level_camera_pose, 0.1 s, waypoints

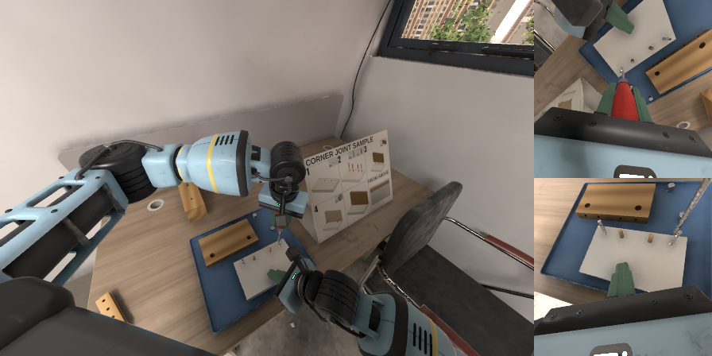R 17 541 203, -57 69 44, 60 -1 80, 0. L 39 421 297, 0 100 4, -94 -2 35, 27. Base. Camera 579, 0 65 76, 100 0 0
R504635301443569544560499580000 L510605324500600504406498535027 B500500500

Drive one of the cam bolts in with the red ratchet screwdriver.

R505637300444570543560499580000 L510605324501600503420499561000
